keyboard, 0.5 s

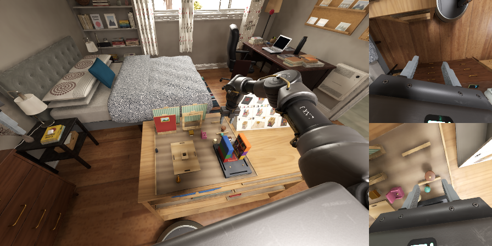R 279 615 591, 0 100 -1, 100 0 6, 55. L -445 257 182, 0 100 0, -18 0 -98, 59. Base. Head -15 47. Camera 719, 0 73 69, 100 0 0

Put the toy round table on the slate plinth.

R> a1 f14 w3
